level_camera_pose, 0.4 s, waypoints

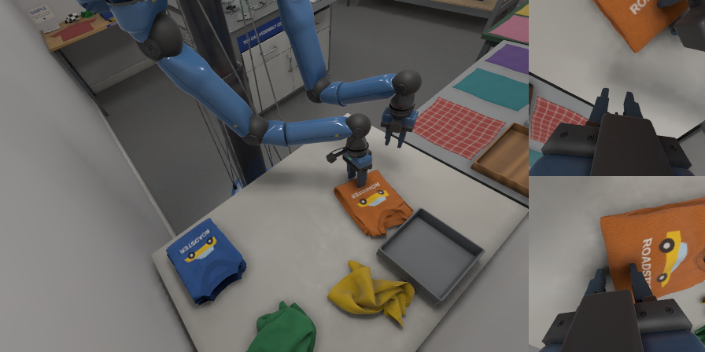R 207 770 552, 7 98 -16, 38 -18 -91, 45. L 344 694 641, 5 100 -6, -85 8 53, 30. Base. Camera 796, -13 78 61, 99 16 0
R552693388507598484538482409045 L586673410505600494415508553030 B500500500

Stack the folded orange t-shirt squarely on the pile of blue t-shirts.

R552693387507598484538482409029
